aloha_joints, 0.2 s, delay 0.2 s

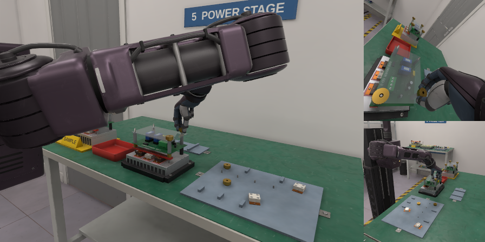R joints 110 43 -113 99 110 -43 -13, 520 -79 126, 0 -1 -100, 49 87 -1, 14, tips 12 27 104, 20 52 105, 5 54 105, -8 34 48, -18 34 43. Torso joints 566. Base. Camera -59 -476 324, 80 55 -24, 57 -82 2
[1.920, 0.745, -1.976, 1.729, 1.928, -0.750, -0.218, 0.17, 0.012, 0.027, 0.104, 0.020, 0.052, 0.105, 0.005, 0.054, 0.105, -0.008, 0.034, 0.048, -0.018, 0.034, 0.043, 0.566, 0.000, 0.000, 0.000]

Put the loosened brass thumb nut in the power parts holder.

[1.720, 0.597, -1.729, 1.299, 2.318, -1.290, -1.245, 0.00, 0.012, 0.044, 0.098, 0.019, 0.044, 0.102, 0.005, 0.043, 0.101, -0.008, 0.035, 0.048, -0.018, 0.035, 0.042, 0.565, 0.000, 0.000, 0.000]
